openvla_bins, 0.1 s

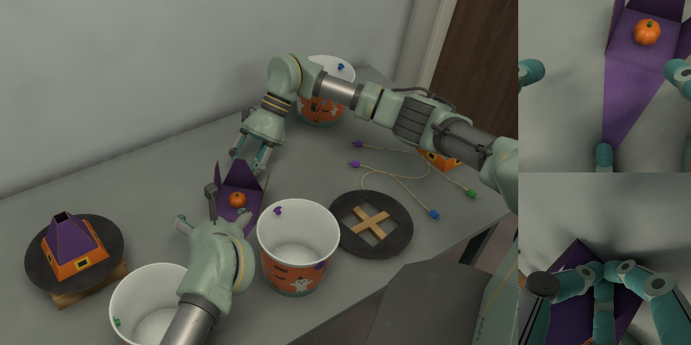R -33 9 1071, -41 90 15, 91 39 11, 0, tips 0 -8 147, 6 3 147, -6 3 147. L -83 112 917, -13 -6 99, 81 -58 7, 110, tips 0 63 147, 55 -32 146, -54 -31 146. Base. Camera 1594, 2 -70 -72

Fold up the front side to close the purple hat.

128 127 128 128 128 128 0 128 128 128 128 128 128 128 128 128 128 125 127 128 128 128 202 128 128 128 128 128 128 128 128 128 128 128 128
